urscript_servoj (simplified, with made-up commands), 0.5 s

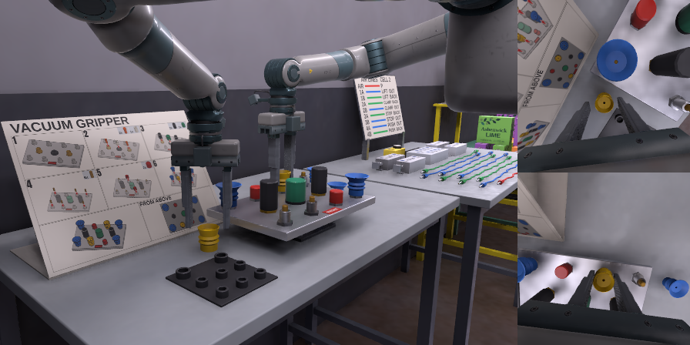R joints 78 19 -95 101 -103 84 -96, 549 -17 98, 0 0 -100, 0 -100 0, 43. L joints 88 46 -117 114 76 -65 20, 518 257 59, 0 0 -100, -78 -63 0, 65. Torso joints 821. Base. Camera -118 797 340, 66 -72 -21, -74 -68 0
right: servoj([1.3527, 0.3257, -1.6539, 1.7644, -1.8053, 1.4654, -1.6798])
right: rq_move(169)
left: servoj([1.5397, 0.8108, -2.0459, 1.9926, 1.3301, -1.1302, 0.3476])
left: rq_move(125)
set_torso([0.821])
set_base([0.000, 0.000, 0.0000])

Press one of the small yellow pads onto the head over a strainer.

right: servoj([1.3563, 0.3260, -1.6521, 1.7681, -1.8024, 1.4696, -1.6794])
right: rq_move(191)
left: servoj([1.4910, 0.7947, -2.0559, 1.9608, 1.2873, -1.0983, 0.3551])
set_base([0.000, 0.000, -0.0002])
